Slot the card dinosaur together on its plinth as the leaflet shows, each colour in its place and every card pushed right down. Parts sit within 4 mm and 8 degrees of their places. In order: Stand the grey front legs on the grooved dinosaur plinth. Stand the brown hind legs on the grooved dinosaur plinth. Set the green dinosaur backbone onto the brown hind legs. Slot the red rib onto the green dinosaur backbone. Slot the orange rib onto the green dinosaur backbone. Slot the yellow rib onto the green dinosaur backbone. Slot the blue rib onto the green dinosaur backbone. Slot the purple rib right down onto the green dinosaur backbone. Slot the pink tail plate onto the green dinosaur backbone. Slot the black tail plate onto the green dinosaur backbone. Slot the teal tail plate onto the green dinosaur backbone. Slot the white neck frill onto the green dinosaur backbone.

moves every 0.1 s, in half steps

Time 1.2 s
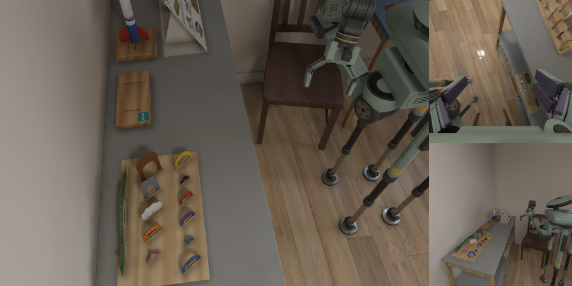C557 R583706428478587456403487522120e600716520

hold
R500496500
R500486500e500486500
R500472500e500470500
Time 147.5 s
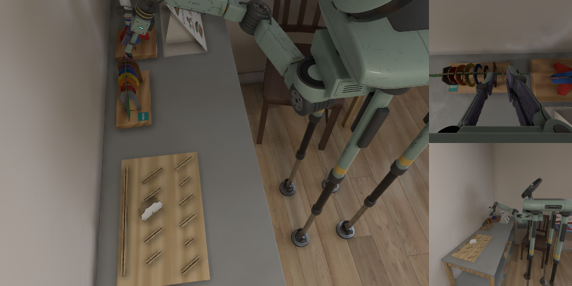C557 R417717494448585493489501599024e532700509

R523478392500492498500
R524480394500492498500
R522482394500492498500
R521484392500490498500
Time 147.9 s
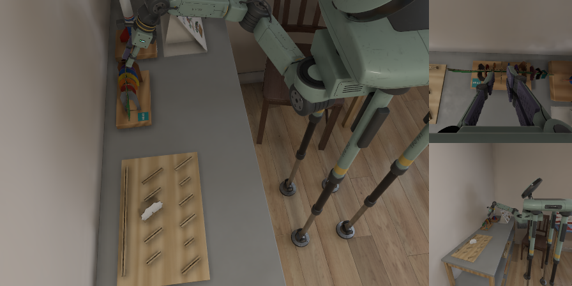C557 R422713471449586491483501599024e531696507

R523486392500486498500e479490486
R525494390500482498500e475496484
R525502392500478498500e473500484
R526514394500476498500
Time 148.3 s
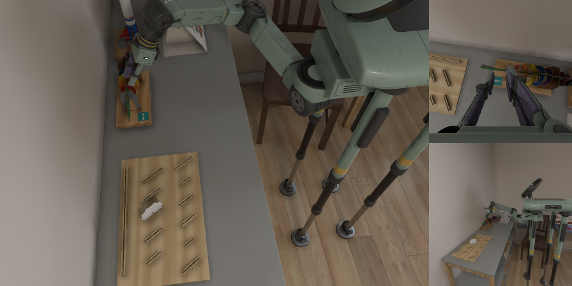C557 R427712448452586484470500595024e527695504

R526524394500474498500
R524532396500476500500
R524534396500478500500
R524534398498482500500
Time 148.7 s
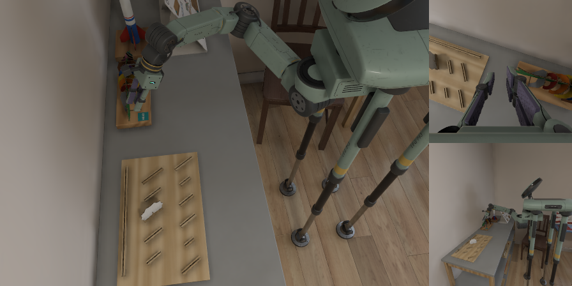C557 R432718428455587478456500590024e521697501

R524530396498484500500
R522528398500486500500
R524528394500486500500
R524526394500488502500
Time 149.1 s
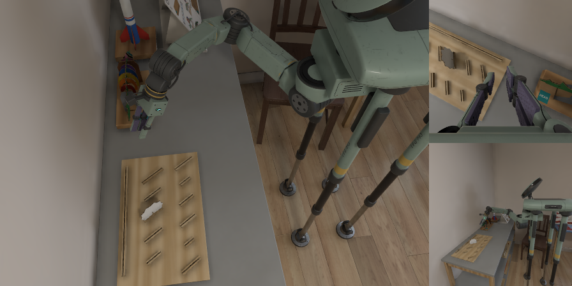C557 R437725403458586473446500584024e512697494

R522524394498488502500
R521524392498488500500e452508448
R522524396500490500500
R523524392500492500500
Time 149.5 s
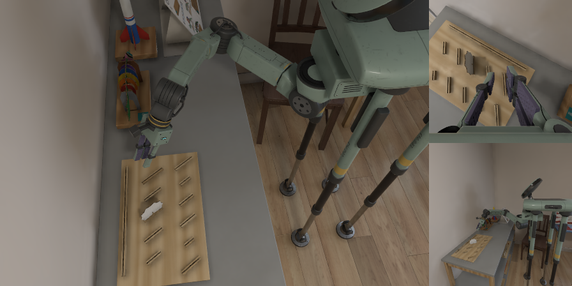C557 R442731380459586469439500579024e502697482

R522522396498492502500
R522522398498492502500
R520522404500492500500
R516518424500494500500
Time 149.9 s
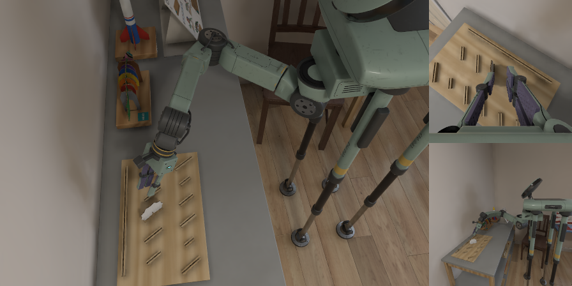C557 R446735359461586467435499576024e493696468

R512518447
R506518473498498500500
R501520492
R500516502
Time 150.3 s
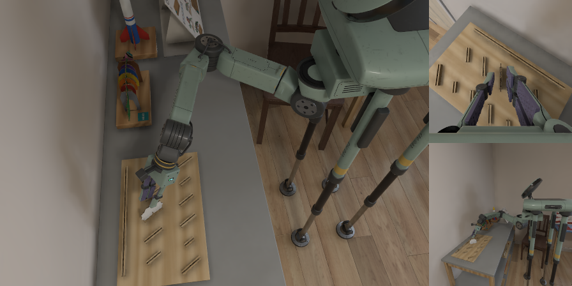C557 R447739354461586466434500575024e490698462

R500508502
hold
hold
hold
R500514500
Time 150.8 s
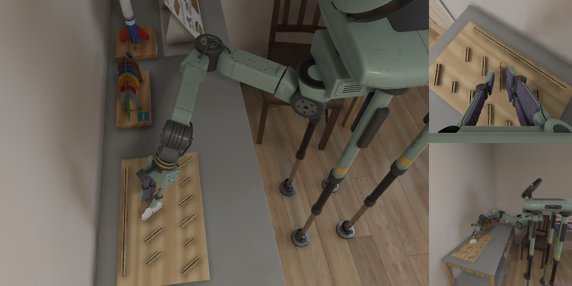C557 R447740354461586466434500575024e490698463

R500528500
R500544500
R500550500
R500542500
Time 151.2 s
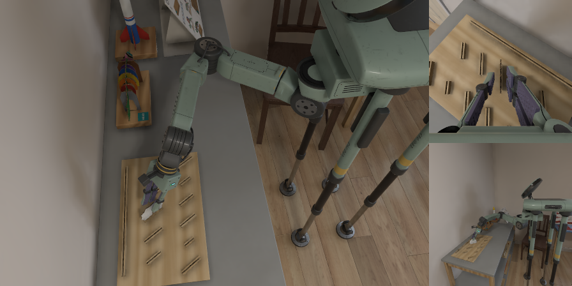C557 R447748354461586466434500575024e490702463

R500526500
R500512502
hold
hold
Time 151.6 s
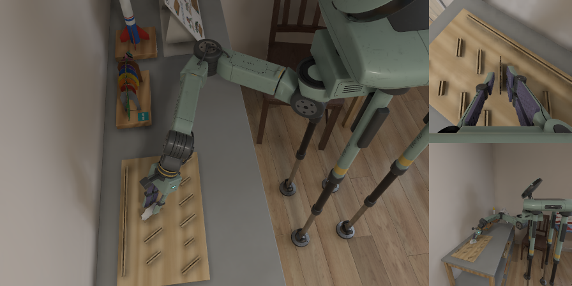C557 R447752354461586466434500575024e490704463

R500500500500500500476
hold
hold
hold
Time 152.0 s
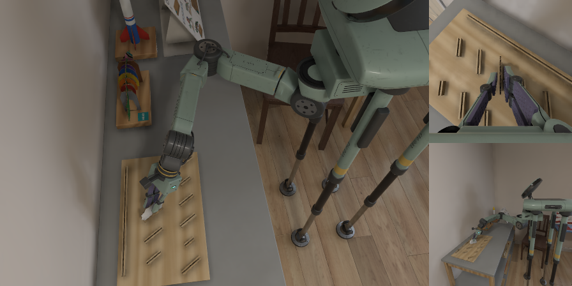C557 R447752354461586466434500575009e490704463

hold
hold
hold
hold
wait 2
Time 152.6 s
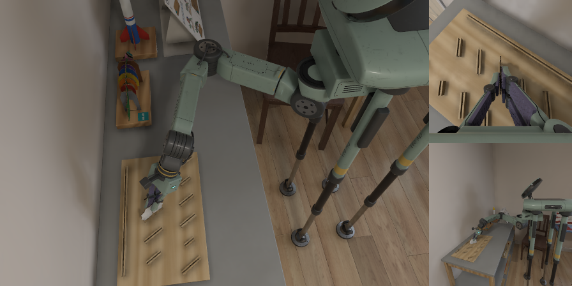C557 R447752354461586466434500575003e490704463

R500488500
R500472500
R500450500
R500434502
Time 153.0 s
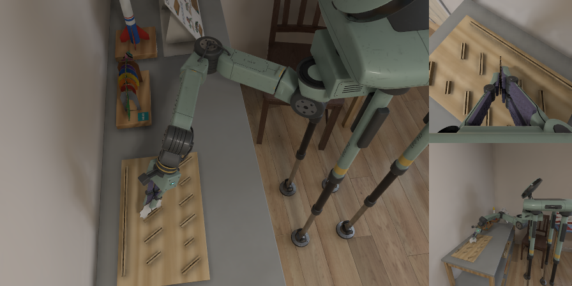C557 R447744354461586466434500575003e490701463

R501418512500502500500
R500412526500506500500
R498412546500510500500
R493418563500516502500
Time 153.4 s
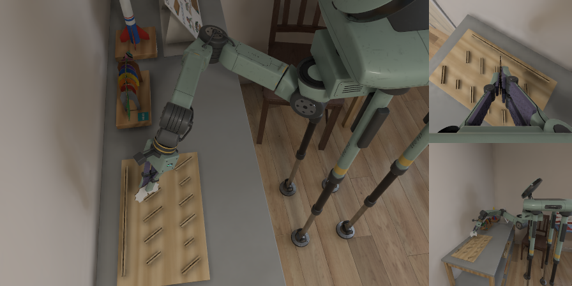C557 R447726361459585468438500579003e493692466

R486424571500522502500
R480432576500524500500
R472438580500524500500e529476536
R469444585500524500500e527482532
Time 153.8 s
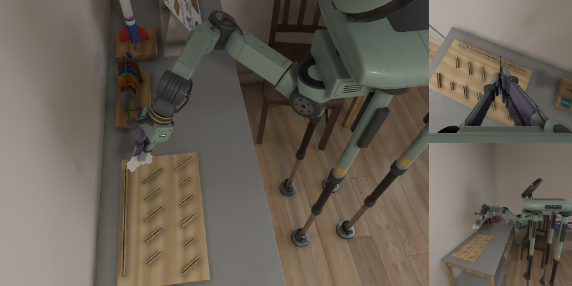C557 R443712378454585475452500588003e500685474

R467454587500524500500
R463460593500524500500
R463468595500520500500
R464476597500518500500
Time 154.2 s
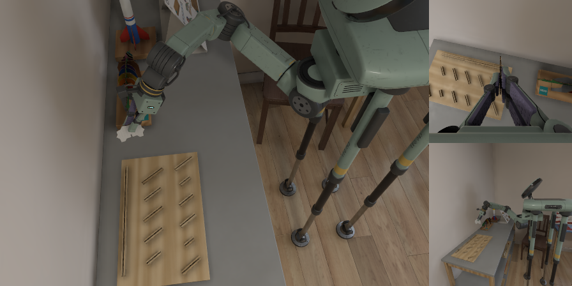C557 R435704398450585482467500594003e506683482

R466484599500518500500
R466490599502516500500
R468494599502514500500
R468500603500514500500
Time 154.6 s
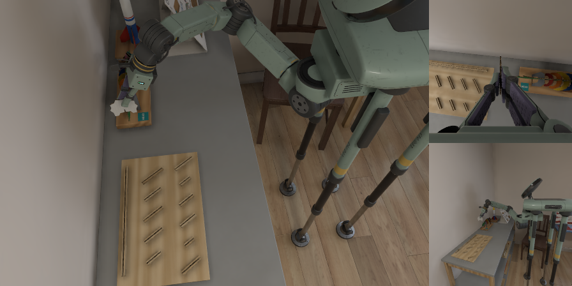C557 R428701419449585488478500598003e513683489

R470506603500512500500
R470510601500510498500
R472516599500508498500
R475520592502508500500e520526526
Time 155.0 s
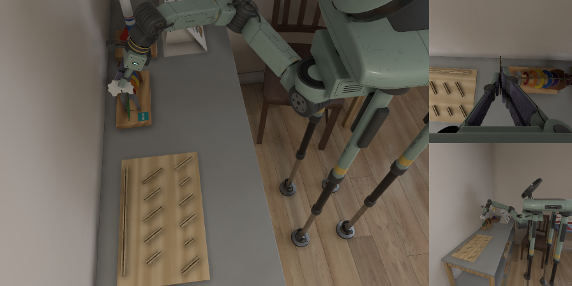C557 R422704441449586491485501599003e518687496

R482522574502506502500
R488522547500504500500
R494522523
R498520506
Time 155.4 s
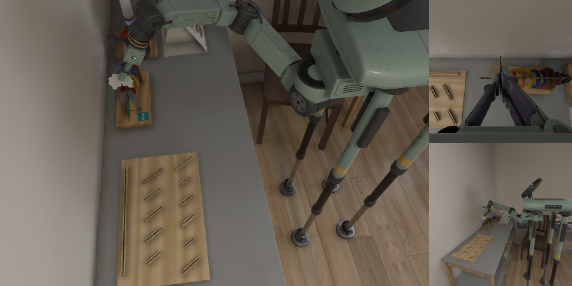C557 R420709450449586493487501599003e521692500

R500514500
R500508500
hold
R500502500
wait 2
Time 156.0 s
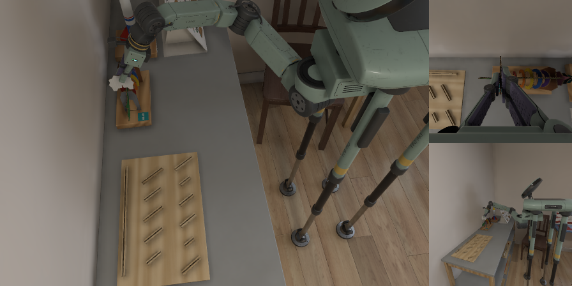C557 R420711450449586493487501599003e521693500

R502514500
R502530500
R500540502
R500540502
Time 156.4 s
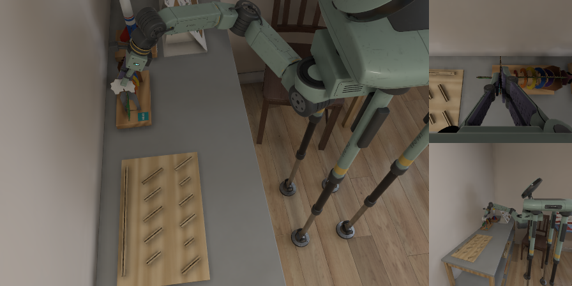C557 R420716450449586493487501599003e522696501

R500532500
R500524500
R500516500
R500514500
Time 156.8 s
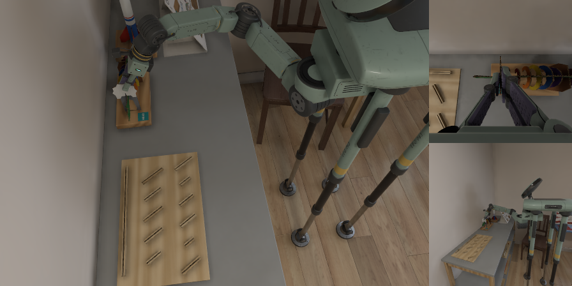C557 R420721450449586493487501599003e522698502

R500512500
R500512500
R500512500
R500512500
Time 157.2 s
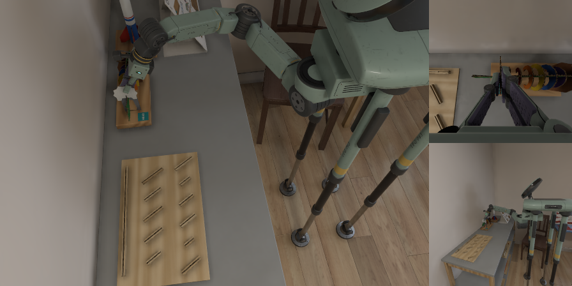C557 R420724450449586493487501599003e522700503

R500514500
R500514500
R500516500
R500516500
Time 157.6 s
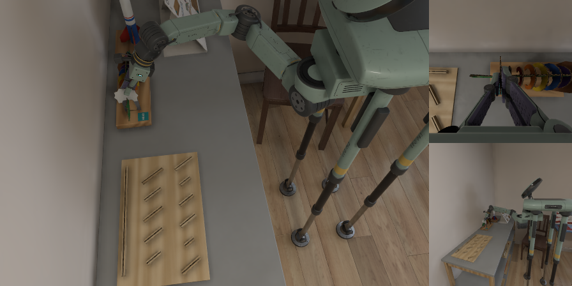C557 R420727450449586493487501599003e523701503

R500516498
R502514498
hold
R500502502
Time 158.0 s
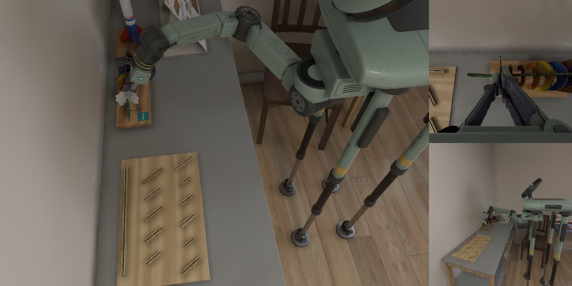C557 R420730450449586493487501599003e523703504

hold
hold
R500500500500500500510
R500500500500500500504
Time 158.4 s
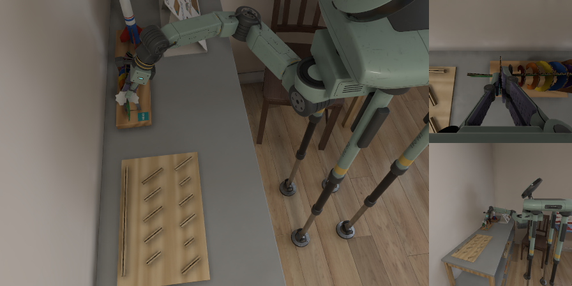C557 R420730450449586493487501599003e523703504

hold
hold
hold
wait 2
R500484500
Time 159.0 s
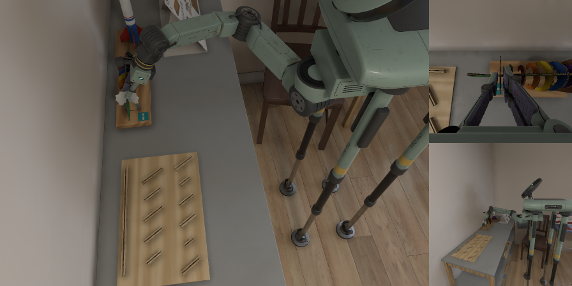C557 R420730450449586493487501599010e523703504

R500466500
R500440498
R500424502500500500540
R503424516500500500540
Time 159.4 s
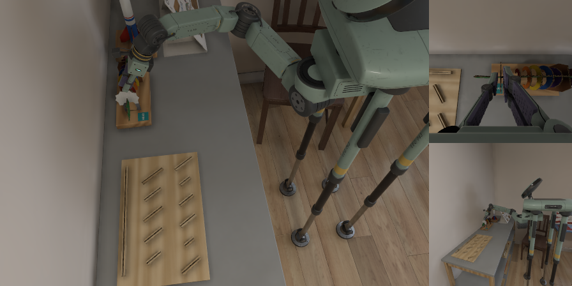C557 R420719450449586493487501599010e522697502

R509432533502500500540
R515446561502500500540
R521452583500500500540
R523472590500500500540
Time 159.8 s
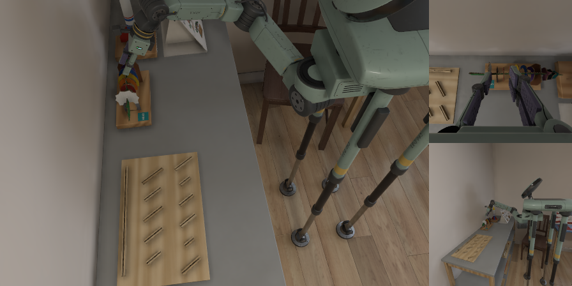C557 R423706462449586493487500599039e527692504

R523490586500500500540
R517502567500500500532
R512502547
R504502520
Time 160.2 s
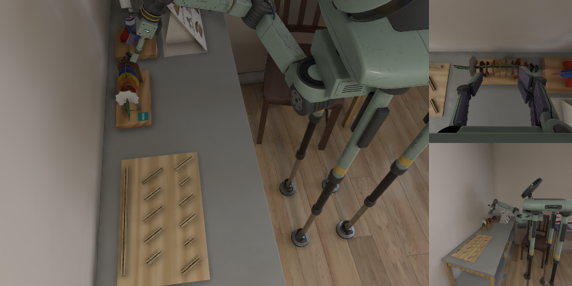C557 R427705477449586493487500599075e535693508

hold
hold
R500500500
hold
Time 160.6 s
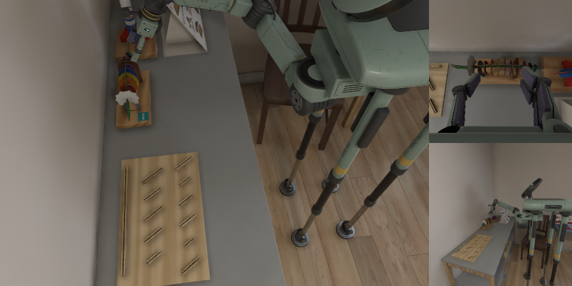C557 R427705477449586493487500599080e535694508

hold
hold
hold
hold
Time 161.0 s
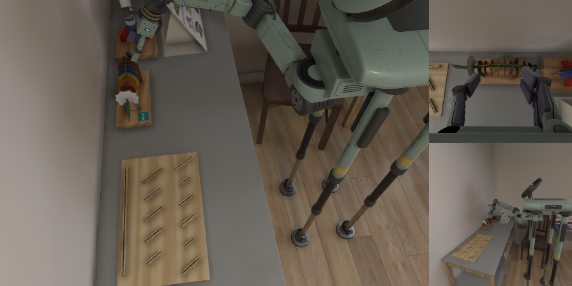C557 R427705477449586493487500599080e535694508

hold
hold
hold
hold
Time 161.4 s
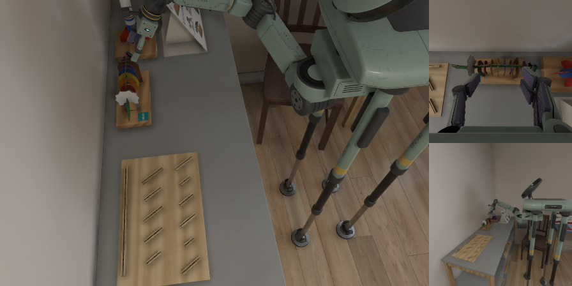C557 R427705477449586493487500599080e535693508

done
